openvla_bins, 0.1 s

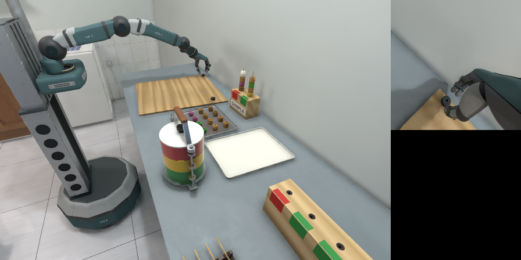R 51 -403 1381, 11 78 61, 91 -33 25, 33, tips 15 23 124, 23 71 125, 7 71 125. Base. Camera 1382, -2 -81 -58

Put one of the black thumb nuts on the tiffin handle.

128 128 128 128 128 128 89 128 128 128 128 128 128 128 128 128 128 128 128
